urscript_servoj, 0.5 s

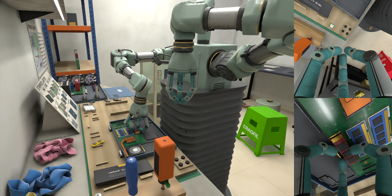R joints 92 7 -109 110 -128 92 -42, 402 13 27, 11 -7 -99, 49 -86 12, 26, tips 0 -20 131, 20 12 133, -17 9 131. L joints 138 61 -115 127 -98 111 -95, 348 293 276, 0 0 -100, -50 -87 0, 7, tips 0 11 147, 10 -6 146, -10 -6 147. Torso joints 329. Base. Camera 657 737 467, -37 -87 -33, -92 40 0
servoj([1.5971, 0.1232, -1.9054, 1.9244, -2.2366, 1.6116, -0.7379]) # right
rq_move(209) # right
set_thumb([0.000, -0.020, 0.131]) # right
set_index([0.020, 0.012, 0.133]) # right
set_middle([-0.017, 0.009, 0.131]) # right
servoj([2.4027, 1.0590, -2.0100, 2.2097, -1.7171, 1.9410, -1.6559]) # left
rq_move(243) # left
set_thumb([0.000, 0.011, 0.147]) # left
set_index([0.010, -0.006, 0.146]) # left
set_middle([-0.010, -0.006, 0.147]) # left
set_torso([0.329])
set_base([0.000, 0.000, 0.0000])

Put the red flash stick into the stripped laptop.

servoj([1.5963, 0.1247, -1.9070, 1.9274, -2.2390, 1.6107, -0.7361]) # right
set_thumb([0.000, -0.021, 0.132]) # right
set_index([0.020, 0.013, 0.133]) # right
set_middle([-0.018, 0.009, 0.131]) # right
set_thumb([0.000, 0.012, 0.147]) # left
set_base([0.000, 0.000, -0.0001])
